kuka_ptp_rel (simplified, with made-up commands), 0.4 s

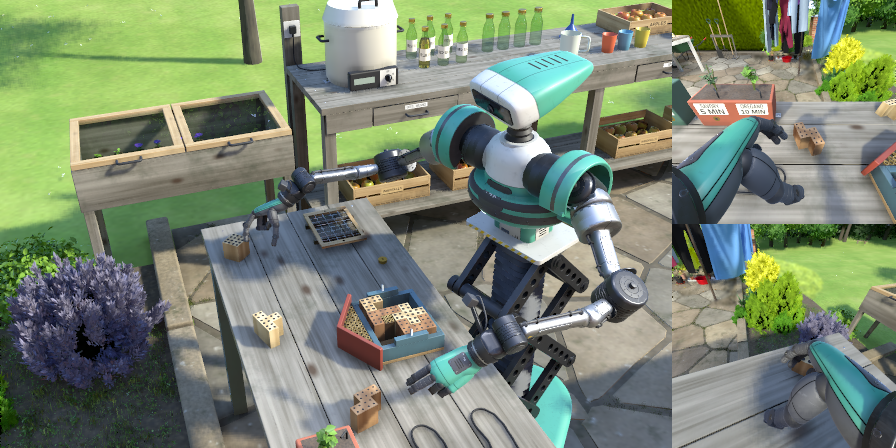R joints 18 53 -2 92 34 -60 74, 582 -483 105, 43 30 -85, 55 -83 -2, 75, tips 15 2 124, 23 92 126, 7 92 125, -10 40 66, -21 39 60. L joints 46 55 -31 81 87 -56 16, 605 300 147, 1 -58 -81, -100 -1 -1, 73, tips 15 -2 124, 24 -90 125, 6 -91 125, -10 -40 66, -21 -39 60. Torso joints 278. Base. Camera 1414 1174 1263, -48 -71 -52, -82 57 -4

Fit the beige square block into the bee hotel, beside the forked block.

R: PTP_REL {A1 12.83, A2 -1.40, A3 -3.32, A4 -19.47, A5 0.77, A6 3.23, A7 -8.49}
R: GRIP(75.3)
L: PTP_REL {A1 -0.03, A2 0.03, A3 0.01, A4 0.05, A5 0.01, A6 0.01, A7 0.02}
L: GRIP(73.7)
